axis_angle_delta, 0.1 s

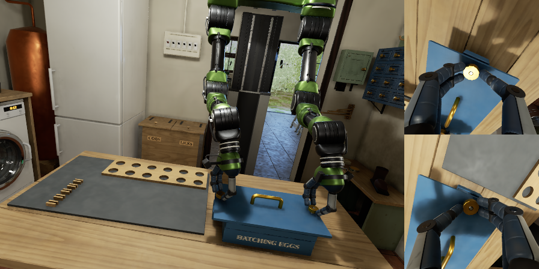R 649 -142 106, -12 -7 -99, -86 -49 14, 25, tips 0 -24 145, 12 18 146, -12 20 146. L 657 156 106, -14 -4 -99, 95 26 -14, 25, tips 0 22 145, 12 -20 146, -12 -21 146. Base. Camera 1277 -205 501, -95 -3 -32, -7 99 12

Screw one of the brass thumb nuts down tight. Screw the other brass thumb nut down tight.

right position: 0.1 0.2 0.1; rotation: 0.00 0.00 1.00 36.0; gripper: 3.1; thumb: 0.0 -0.2 0.0; index: 0.0 0.4 0.0; middle: 0.0 0.4 0.0
left position: 0.2 0.2 0.1; rotation: 0.00 -0.01 1.00 35.5; gripper: 3.3; thumb: 0.0 0.4 0.0; index: 0.0 -0.5 0.0; middle: 0.0 -0.5 0.0
base: 0.0 0.0 0.0
